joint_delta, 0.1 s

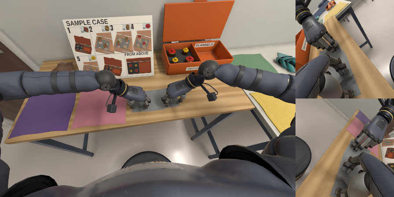R joints 63 66 -80 120 99 -54 -46, 387 -174 871, 0 0 -100, 0 100 0, 40, tips 15 19 124, 24 74 125, 6 74 125, -10 41 64, -22 39 59. L joints 82 35 -103 116 83 -41 -11, 389 -3 870, 0 0 -100, 1 100 0, 41, tips 15 -19 125, 24 -75 126, 6 -75 126, -10 -41 64, -22 -40 58. Torso joints 679. Base. Head -8 58. Camera 118 -10 1375, 52 -7 -85, -14 -99 0

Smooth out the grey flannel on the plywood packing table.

R499504501500503499495499t500500500i500500500m500500500r500500501l500500501 L500506500504501500497501t500500500i500500500m501499500r500500501l501500501 B500500500
